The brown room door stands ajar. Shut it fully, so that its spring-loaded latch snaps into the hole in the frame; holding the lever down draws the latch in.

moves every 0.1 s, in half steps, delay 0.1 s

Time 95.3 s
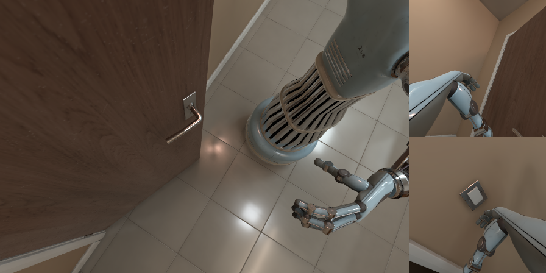C573 R510608407419537454461524589108t516523626i525655627m507655627r489656622l472656603e569578464 L559617260421537549560537570108t516477626i525345627m507345627r489344622l472344603e682657265

hold
R500504500e494512501 L500504500e496510502
R498516500e484536502 L498516500e489530505
R498534500e478560501 L498532500e485548506
R496546500e474574501 L498544500e487560509
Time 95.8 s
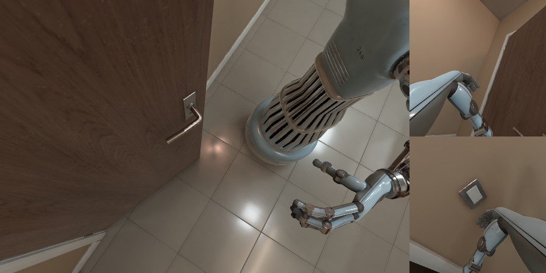C573 R510612407419537454461524589108t516523626i525655627m507655627r489656622l472656603e567586464 L559622260421537549560537571108t516477626i525345627m507345627r489344622l472344603e680663267

R498554500500500500500e474576501 L498554500500500498500e488564513
R500550500e480560500 L500550500e492558513
R500542500500500500500e488542499 L500542502e495548509
R500538500e492534499 L500538500e495542506
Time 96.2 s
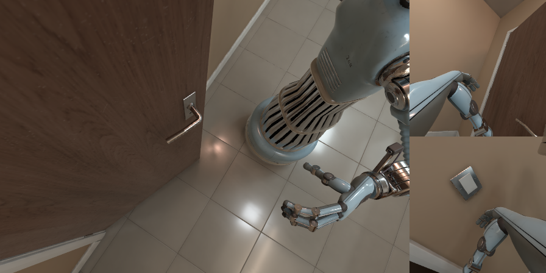C573 R509623407419537454461524589108t516523626i525655627m507655627r489656622l472656603e562599464 L558633260421537549561536571108t516477626i525345627m507345627r489344622l472344603e678676269

R498540500500500498500e492534499 L500538500e497542506
R492544499e490536497 L500536500e497542506
R488548499500500496500e486540496 L500534500e498540504
R486554496500500496500e482544496 L502536500e497542506
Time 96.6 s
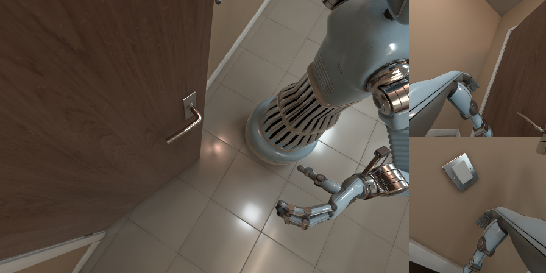C573 R508633406420539454461525589108t516523626i525655627m507655627r489656622l472656603e560607464 L558641260421537549561536571108t516477626i525345627m507345627r489344622l472344603e677685270

R486556496501500494500e480548496 L502536500e512524501
R488552499e482546496 L502530500500500502500e548468489
R492538499500500496500e488538497 L504520500e563422481
Re494520497 L504508504e544428485
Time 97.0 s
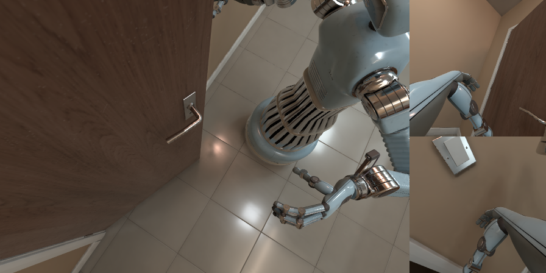C573 R505645406422542454462526589108t516523626i525655627m507655627r489656622l472656603e556617463 L559648260421537548560537571108t516477626i525345627m507345627r489344622l472344603e685680269

Le517464494
L502498500
hold
hold
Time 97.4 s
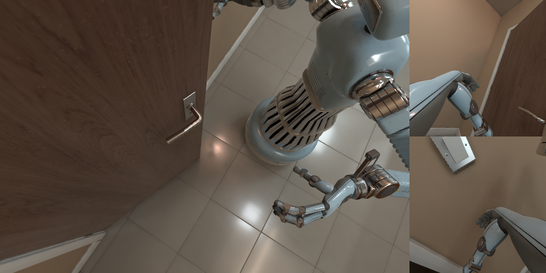C573 R505645406422542455462526589108t516523626i525655627m507655627r489656622l472656603e556617463 L559647260421537549560537570108t516477626i525345627m507345627r489344622l472344603e688675268

hold
Lt518488503i501491496m500496500r500499500
L500500500t548461495i501480490m500479497r499490497l499498498
Lt561431473i503466478m499457486r497472489l494493493
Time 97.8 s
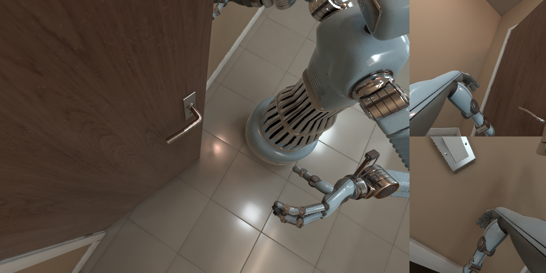C573 R505645406422542455462526589108t516523626i525655627m507655627r489656622l472656603e556617463 L559647260421537549560537571108t538464629i526335623m507337627r488341622l472344603e687675268

Lt540414447i503461465m498451473r494463480l489486485
Lt496421440m498463470r494469477l486483479
Lt479451461i501488483m499482479r495483483l489486480
Lt482481485i500499497m500496494r497490487l495496493
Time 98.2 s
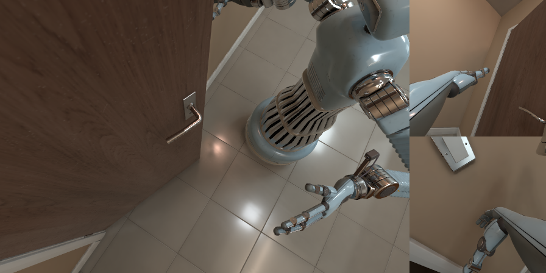C573 R505645406422542454462526589108t516523626i525655627m507655627r489656622l472656603e556617463 L559647260421537549560537571060t570367565i529296589m505285596r482301598l458328584e687675268

Lt492494497i499510511m500504505r499495493l498499498
Lt499499500i497536527m500525523r501509509l500503503
Lt497499501i496562526m500553528r503539527l503518514
Lt500501503i497563510m500567516r505563524l507545519
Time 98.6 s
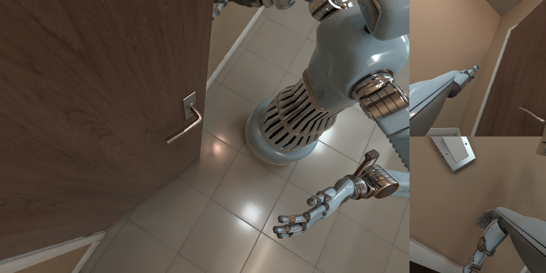C573 R505645406422542454462526589108t516523626i525655627m507655627r489656622l472656603e556617463 L559647260421537549560537571023t563363563i526335616m505313618r482312607l458333591e687675268

Lt502502502i499537496m500554502r504558510l508557508
Lt503502502i500517495m500531497r502540497l505540498
Lt502502502m500513499r501519497
Lt503503502r500509498l500506498
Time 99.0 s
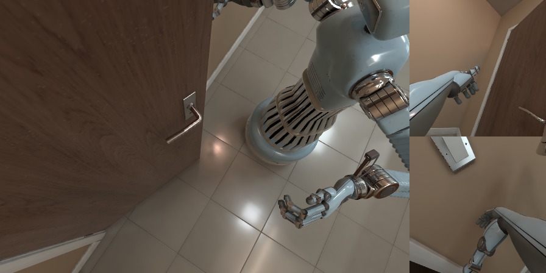C573 R505645406422542454462526589108t516523626i525655627m507655627r489656622l472656603e556617463 L559648260421537549560537571000t565365566i525375613m505369621r486375615l466390600e687675268

L498500502t501502501m500502499r500504499l500504497
L483500504496504504500i500501500
L465498506491510505500
L447498508485514506500
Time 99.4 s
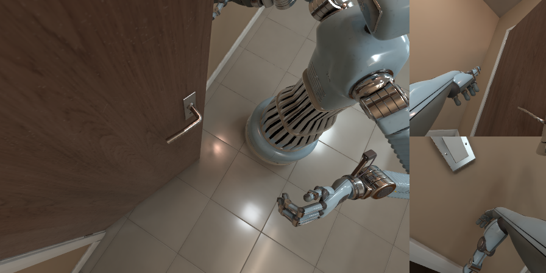C573 R505645406422542454462526589108t516523626i525655627m507655627r489656622l472656603e556617463 L555647261422537550562541567000t566367567i525376613m505371620r486379615l466394597e684676265

L434498513481518508500
L426498516479520510500
L420498517477522509500
L419498519477522509500
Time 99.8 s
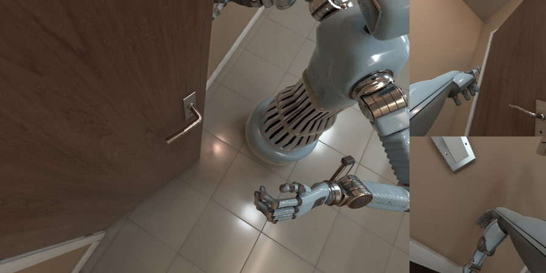C573 R505645406422542455462526589108t516523626i525655627m507655627r489656622l472656603e556617463 L539647264428540556568554549000t566367567i525377613m505371620r486379615l466394597e669672254

L423498519477522511500
L427496522477524511500
L429496522477524509500
L431496524475522511500
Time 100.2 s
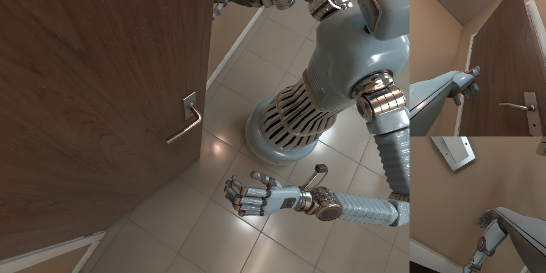C573 R505645406422542455462526589108t516523626i525655627m507655627r489656622l472656603e556617463 L523647269435546561570567525000t566367567i525377613m505371620r486379615l466394597e652661246

L435496525477522511500
L439496523477522511500
L443496524475522509500
L447496526475522509500
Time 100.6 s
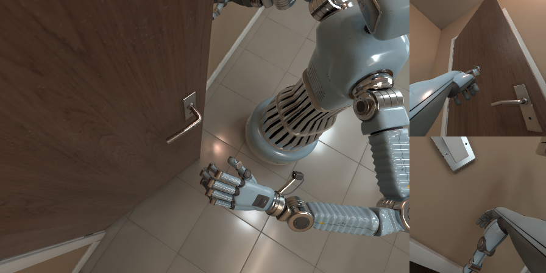C573 R505645406422542455462526589108t516523626i525655627m507655627r489656622l472656603e556617463 L510647275442552563566575499000t566367567i525377613m505371620r486379615l466394597e633652243

L449496526477522511500
L450496529477522511500
L454496531477524509500
L458496533477524509500
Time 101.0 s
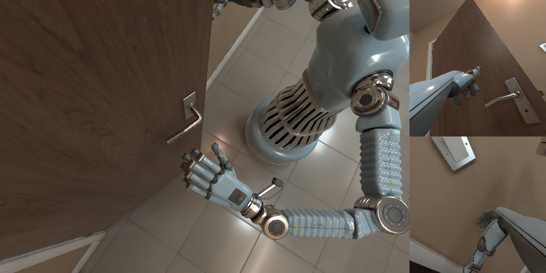C573 R505645406422542455462526589108t516523626i525655627m507655627r489656622l472656603e556617463 L499646281449559562558578474000t566367567i525377613m505371620r486379615l466394597e615652244

L462498534477522511500
R500500500 L466498530477520509500
L473498527479518508500
L481498522485514506500
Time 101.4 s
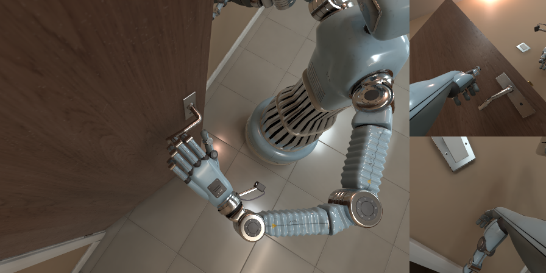C573 R505645406422542455462526589108t516523626i525655627m507655627r489656622l472656603e556617463 L492647287454566560546575452000t566367567i525377613m505371620r486379615l466394597e599651249

L486498517489510505500
L493498509494506503500
hold
L502498500
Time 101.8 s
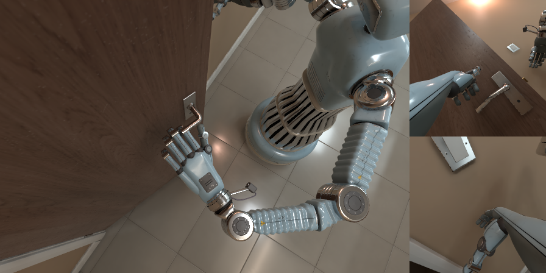C573 R505645406422542455462526589108t516523626i525655627m507655627r489656622l472656603e556618463 L490647290456568558541573446000t566367567i525377613m505371620r486379615l466394597e594651251

hold
hold
hold
L495500509
L488500519500498500500
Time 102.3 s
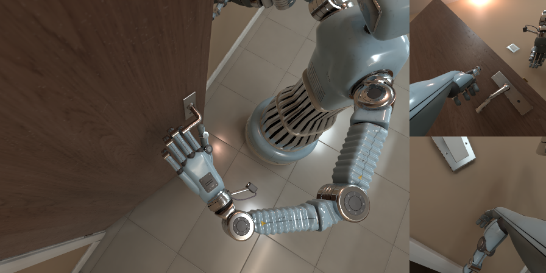C573 R505645406422542454462526589108t516523626i525655627m507655627r489656622l472656603e556618463 L489647290456568558541573446000t566367567i525377613m505371620r486379615l466394597e594651251

L480500530
L478504536
L480520530
L485536522
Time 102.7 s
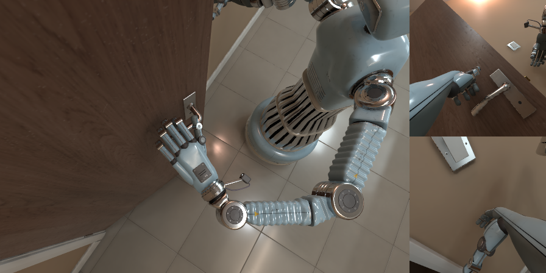C573 R505645406422542455462526589108t516523626i525655627m507655627r489656622l472656603e556617463 L485649297456568558542573446000t566367567i525377613m505371620r486379615l466394597e591652253

L491544511
L498546504i499518494m500521493r501519493l502515494
L500538500
L502528500i499518493m500520492r501519492l502515493
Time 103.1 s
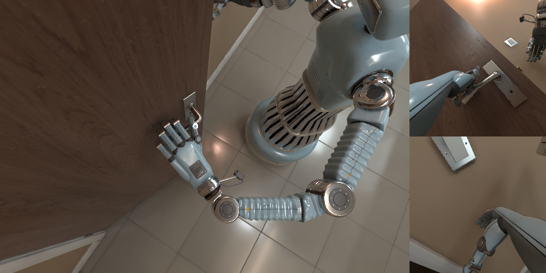C573 R505645406422542455462526589108t516523626i525655627m507655627r489656622l472656603e556618463 L483658298455568558542573446000t566367567i524391608m505388614r487394609l468406592e590658255

L502514500i500515490m500517489r500497502l501512491
L500504502i500514489m501515488l501511490
L498498504i500512489m501513487l501509490
L497498506i500510488m500511487l500508489
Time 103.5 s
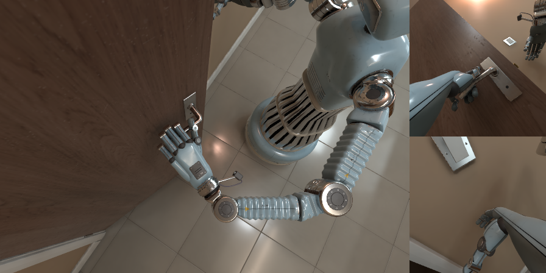C573 R505645406422542454462526589108t516523626i525655627m507655627r489656622l472656603e556617463 L483660299455568558542573446000t566367567i524409595m506407600r487392611l469420581e589659255

L497498508i500510488m499511486l500507489
L495496507i500510487m500511486l500507489
L493496507i500509487m500511485l500507489
L495496507i500504494m500506492r500504498l500504493
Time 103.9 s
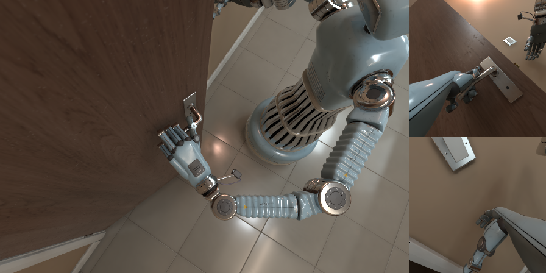C573 R505645406422542454462526589108t516523626i525655627m507655627r489656622l472656603e556618463 L482659300455568558542573446000t566367567i524422579m505422582r487391611l469430566e588658256

L497498506t499499500i500499500m500500501r500505498l500500501
L498500504t497499500i500499500m500499500r500505498l500500501
Lt496498499r500506497
L500498502t495498499m500500499r500506497l500500499
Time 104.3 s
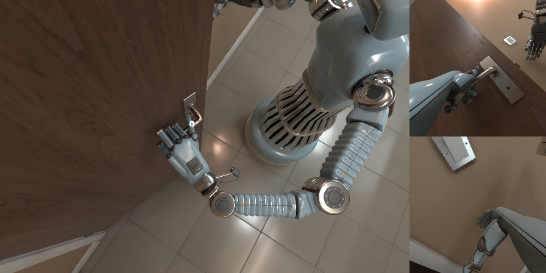C573 R505645406422542455462526589108t516523626i525655627m507655627r489656622l472656603e556618463 L481659301455568558542573446000t563366567i524422577m505423579r487397608l469431565e588658256

Lt496498499i500500499m500500499r501506497
Lt496498499i500500499m500500499r501506497
Lt496499499i500501498m500501497r500504497l500500499
Lt497499499i500501498r500503498
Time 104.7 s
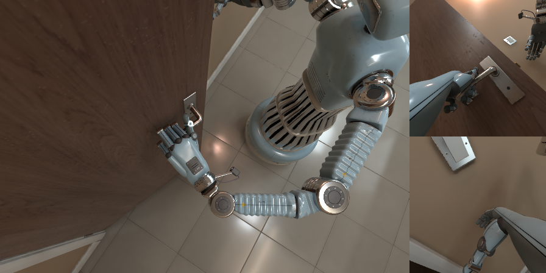C573 R505645406422542454462526589108t516523626i525655627m507655627r489656622l472656603e556618463 L481659301455568558542573446000t558363566i524422575m505423577r488405604l470431564e588658256

Li500501498m500501497r500503498
Lt499500499i500501498m500501497l500500499
L502502502502500496500i500501498r500503498
L502510504507500491500t499500500i500501498m500500497r500503498l500500499
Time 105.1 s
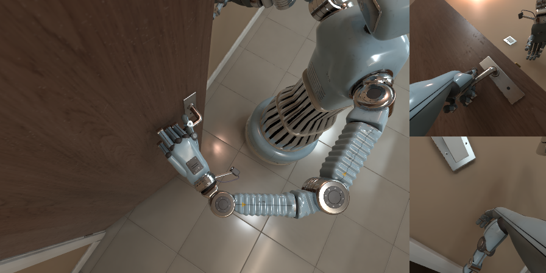C573 R505645406422542454462526589108t516523626i525655627m507655627r489656622l472656603e556618463 L481659302456568558543573447000t556363564i524423573m505424574r488408602l470431563e588658256

L503518506514500483500i500500498m500500497l500500499
L505526511519500476500i500500498r500502498
L507534513522500470500i500500498m500500498r500502498l500500499
L508536515524500468500t501500500i500500498m500500498r500502498
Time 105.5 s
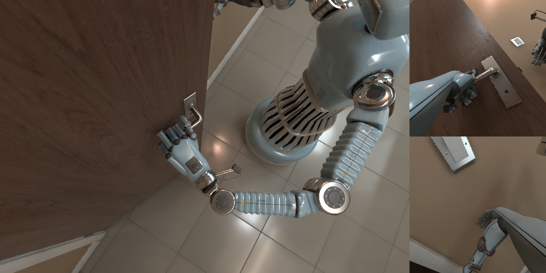C573 R505645406422542454462526589108t516523626i525655627m507655627r489656622l472656603e556618463 L483662304468566567555571456000t556363565i524423571m505424571r488411599l470431562e589659255

L510536517524500468500t503501501i500500498m500500498r500502498l500500499
L514534518523500470500t506502502i500500498m500500498r500502498
L514532520523500472500t508503502i500500498m500500498r500502498l500500499
L511530527521498472500t508503502m500500498r500502498
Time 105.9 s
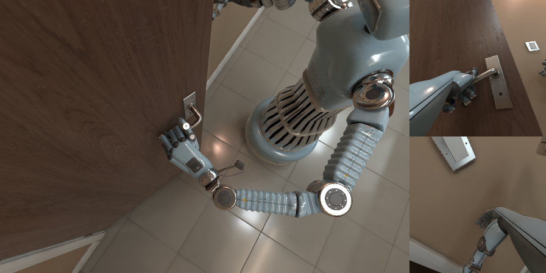C573 R505645406422542454462526589108t516523626i525655627m507655627r489656622l472656603e556618463 L486667307482559579570564468000t561364566i524422569m505424569r488414597l470431561e591661254

L504528537519496476500t505502501i500500498m500500498r500502498
L495524546516494482500m500500498r500502498l500500499
L484520553512492487500i501500498m500500497r500502498
L473516559505490494500r500502498
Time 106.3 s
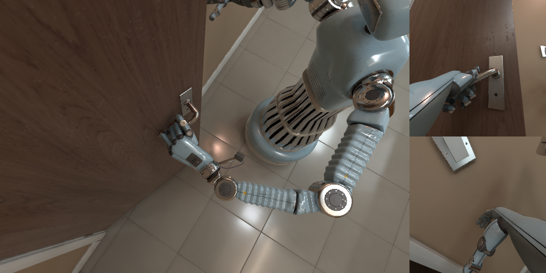C573 R505645405422542455462526589108t516523626i525655627m507655627r489656622l472656603e556618463 L484669314487551585580555479000t565366567i524421567m505424568r488416594l470431560e591662254

L462514564500488500500i500500498r500502498l500500499
L454512569500486502500m500500497r500502498
L449512573500484500500i500500498r500502498
L445512572500484500500r500502498l499500499
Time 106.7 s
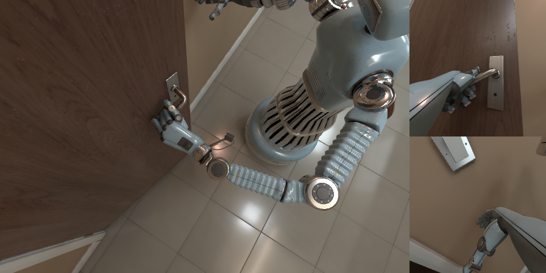C573 R505645406422543455462526589108t516523626i525655627m507655627r489656622l472656603e556618463 L474669327480551584582555486000t566366567i524422567m505425567r488419592l470431559e583665261

R500500500 L444512570500482502500m500500497r500502498
L442512568500482502500i500500498r500502498
L442512564500484500500r500502498l500500499
L445512558500484500500m500500497r500502498
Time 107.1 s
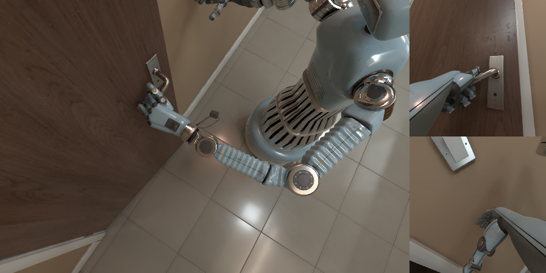C573 R505645406422542455462526589108t516523626i525655627m507655627r489656622l472656603e556618463 L460669339472551581583555494000t566366567i524422567m505425566r488421589l469431558e572668272

L450512553500486502500i500500498r500502498
L459512544500488502500r500502498l500500499
L468512537500488502500r500501498
L475512529500490500500i500500498m500500497r500501498
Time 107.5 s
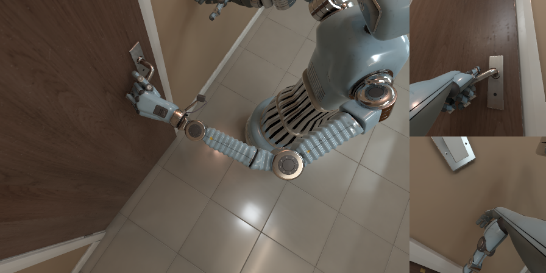C573 R505645406422542455462526589108t516523626i525655627m507655627r489656622l472656603e556618463 L450669347465551578583555501000t566366567i524423566m505426566r488423587l469431557e565670282

L483512522r500501498l500500499
L494512515500496502500r500501498
Li500500498r500501498
Lr500501498l500500499
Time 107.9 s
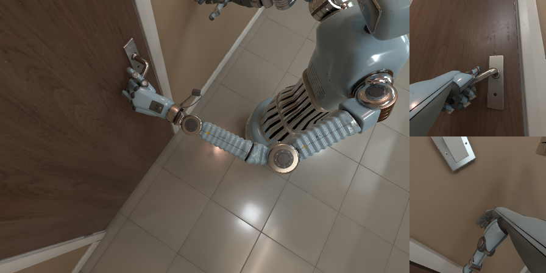C573 R505645405422542455462526589108t516523626i525655627m507655627r489656622l472656603e556618463 L448669349464552578584555502000t566366567i524423566m505426565r488425584l469431556e564670285

Lr500501498
L499512512m500500497r500501498
L496514514502496500500i500500498r500501498l500500499
L494514517504496498500r500501498
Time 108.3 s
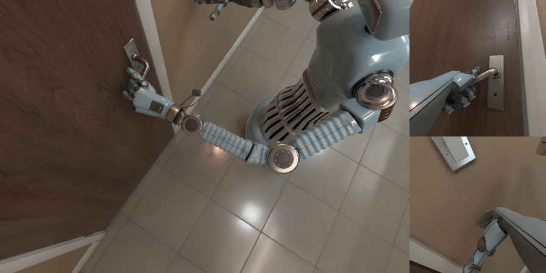C573 R505645405422542454462526589108t516523626i525655627m507655627r489656622l472656603e556618463 L448669349464551578584555503000t566366567i524424565m505427565r488426582l469431555e563670286

L492514517502496498500r500501498
L492514517500496500500i501500498r500501498l500500499
L492514517r500501498
L492514515500496502500r500501498
